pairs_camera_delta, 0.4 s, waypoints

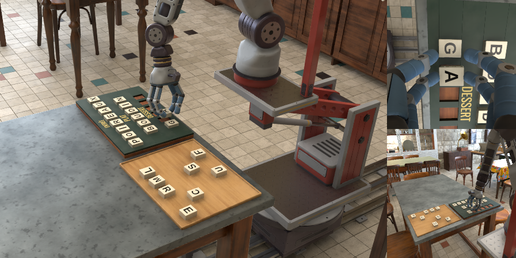R -86 -60 1780, 8 96 26, -81 22 -55, 34, tips 18 -25 147, 18 25 147, -18 25 146, -18 -26 147. Base. Camera 936, 4 -85 -52

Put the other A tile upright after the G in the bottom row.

position x=-3 y=+3 z=+7 rotation rx=-0.2 ry=+2.3 rz=+1.2 grip=+1 thumb thumb_x=+0 thumb_y=+0 thumb_z=+0 index index_x=+0 index_y=+0 index_z=+0 middle middle_x=+0 middle_y=-4 middle_z=-1 ring ring_x=+0 ring_y=+5 ring_z=-1 | base forward=+0 left=+0 turn_left=+0.0
